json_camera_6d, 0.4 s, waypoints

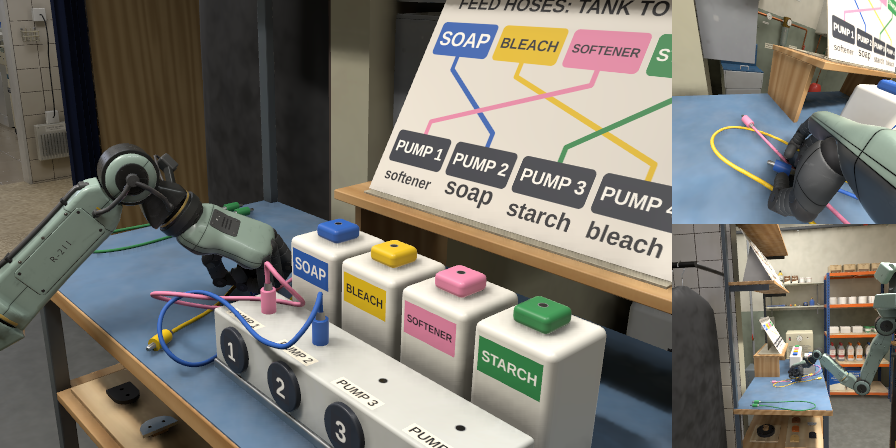R -121 92 1056, 9 75 66, 99 -2 -12, 14, tips 22 33 129, 23 80 130, 8 53 90, -14 48 80. Base. Camera 443, 0 -95 -32
{"arm": {"position": [-0.121, 0.092, 1.056], "rotation": [0.077, -0.666, 0.742, 0.993, -0.016, -0.117], "gripper": 0.014, "thumb": [0.022, 0.033, 0.129], "index": [0.023, 0.080, 0.130], "middle": [0.008, 0.053, 0.090], "ring": [-0.014, 0.048, 0.080]}, "base": [0.000, 0.000, 0.000]}

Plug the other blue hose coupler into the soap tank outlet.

{"arm": {"position": [-0.129, 0.103, 1.061], "rotation": [0.077, -0.667, 0.741, 0.993, -0.017, -0.118], "gripper": 0.014, "thumb": [0.022, 0.033, 0.129], "index": [0.023, 0.080, 0.130], "middle": [0.008, 0.053, 0.090], "ring": [-0.014, 0.049, 0.080]}, "base": [0.000, 0.000, 0.000]}
